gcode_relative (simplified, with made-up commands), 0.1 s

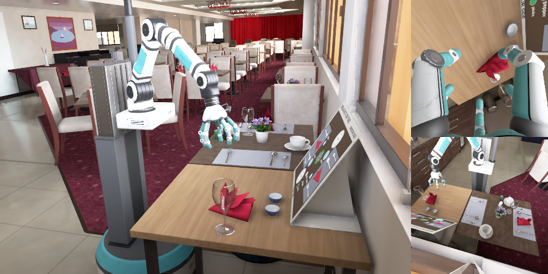R 570 -326 240, 20 -12 -97, 19 -97 16, 116, tips 0 -66 147, 63 -21 147, 39 54 147, -39 54 147, -63 -21 146. Base. Camera 885 -1552 659, -28 91 -30, 96 28 -4

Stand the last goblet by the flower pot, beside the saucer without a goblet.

G91 G1 X4.5 Y-23.7 Z2.1 A-0.5 B-0.2 C-0.4 S116.8
